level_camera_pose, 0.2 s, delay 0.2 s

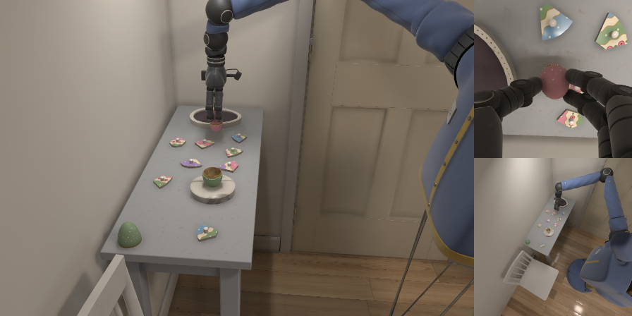R -68 602 1361, -1 100 0, -9 0 -100, 27, tips 0 -25 176, 15 25 178, -15 25 178. Base. Camera 701, 0 50 87, 100 -1 0
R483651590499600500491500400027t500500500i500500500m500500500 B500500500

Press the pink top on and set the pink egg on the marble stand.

R483645567499600500491499400012t500514495i500489496m500490497
